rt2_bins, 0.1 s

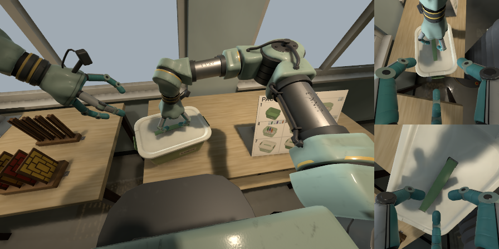R 471 -3 978, 11 3 -99, -97 -21 -12, 48, tips 0 -32 133, 28 16 133, -28 16 133. L 425 161 1141, 16 -60 -79, -84 -50 21, 92, tips 0 54 146, 46 -27 147, -47 -27 147. Base. Head -9 49. Camera 104 -9 1393, 65 -10 -76, -15 -99 0

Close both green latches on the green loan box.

0 129 112 135 143 115 130 168 128 128 128 128 128 128 128 128 128 128 128 128 128 128 128 89 128 128 128 128 128 128 128 128 128 128 128 128 128 128
